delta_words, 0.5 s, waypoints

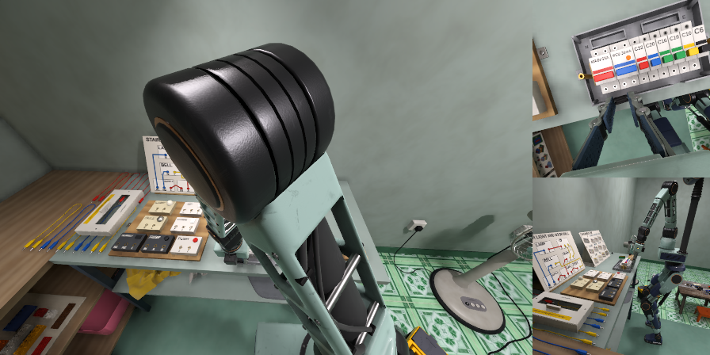R -98 644 302, 1 98 18, 100 0 -6, 28. Base. Camera 696, 0 65 76, 100 0 0

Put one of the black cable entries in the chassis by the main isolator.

R left 1 up 5 tipaway 0 close 12 B500500500
